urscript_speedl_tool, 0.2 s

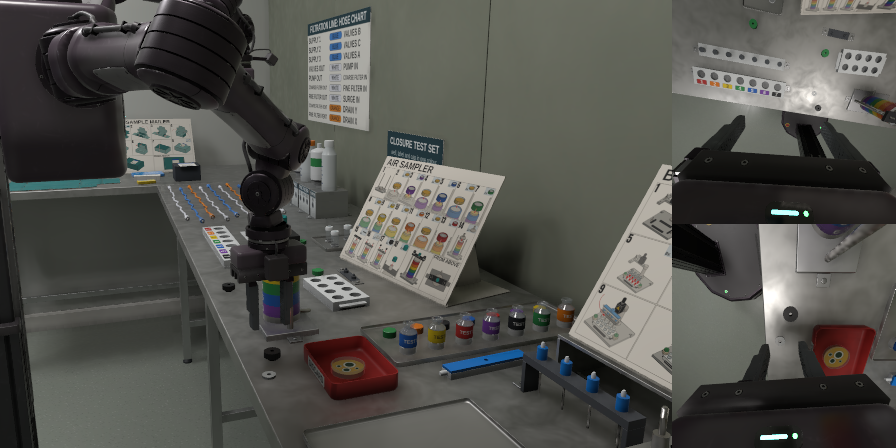R -103 365 895, 0 100 0, 90 0 43, 41. L -232 87 1460, 0 100 0, 43 0 -90, 110. Base. Camera 454, 0 23 97, 100 -1 0

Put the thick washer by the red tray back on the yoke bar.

speedl(in_tool([-0.076, -0.037, 0.122, 0.00, -0.03, -0.05]), a=5) # right
rq_move(161) # right
speedl(in_tool([0.000, 0.000, 0.000, 0.00, 0.00, 0.00]), a=5) # left
rq_move(0) # left
set_base([0.000, 0.000, 0.00])
